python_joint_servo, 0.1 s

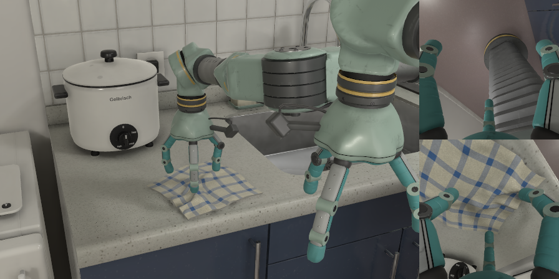R joints 89 -3 98 84 61 98 57, 482 -497 903, 0 0 -100, 98 21 0, 100, tips 0 -59 147, 50 29 147, -50 29 147. L joints 107 10 -91 95 -109 110 -41, 452 -22 1075, 0 0 -100, 0 -100 0, 142, tips 0 82 147, 71 -41 147, -71 -41 147. Torso joints 374. Camera 784 371 1398, -33 -85 -41, -93 37 0
right.servo_j([1.545, -0.048, 1.718, 1.465, 1.064, 1.706, 0.986])
right.gripper.move(0.100)
right.move_thumb(0.000, -0.059, 0.147)
right.move_index(0.050, 0.029, 0.147)
right.move_middle(-0.050, 0.029, 0.147)
left.servo_j([1.863, 0.181, -1.592, 1.654, -1.907, 1.923, -0.722])
left.gripper.move(0.142)
left.move_thumb(0.000, 0.082, 0.147)
left.move_index(0.071, -0.041, 0.147)
left.move_middle(-0.071, -0.041, 0.147)
torso.move(0.374)

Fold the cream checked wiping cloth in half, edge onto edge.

right.servo_j([1.527, -0.057, 1.715, 1.478, 1.089, 1.706, 1.023])
right.gripper.move(0.108)
right.move_thumb(0.000, -0.062, 0.147)
right.move_index(0.053, 0.031, 0.147)
right.move_middle(-0.054, 0.031, 0.147)
